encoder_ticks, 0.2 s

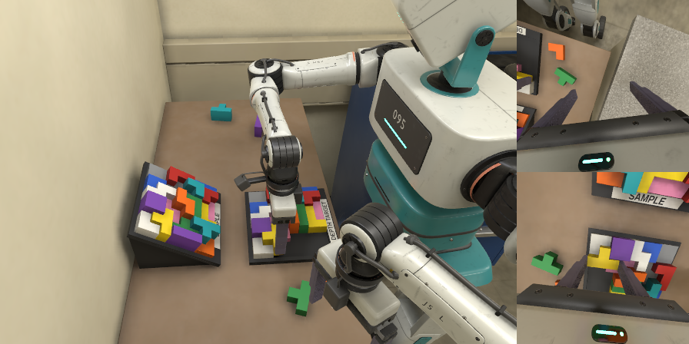R joints 82 15 -89 104 83 -91 -85, 374 0 49, 0 0 -100, -10 -100 0, 70. L joints 96 72 -85 132 99 -97 80, 329 282 138, 0 0 -100, -34 94 0, 128. Torso joints 380. Base. Camera 526 560 778, -13 -73 -67, -99 17 1
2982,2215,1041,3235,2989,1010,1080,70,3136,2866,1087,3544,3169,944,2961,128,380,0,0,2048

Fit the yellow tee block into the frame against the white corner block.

2971,2215,1031,3233,2975,1020,1080,60,3136,2866,1086,3544,3169,944,2961,128,380,0,0,2048
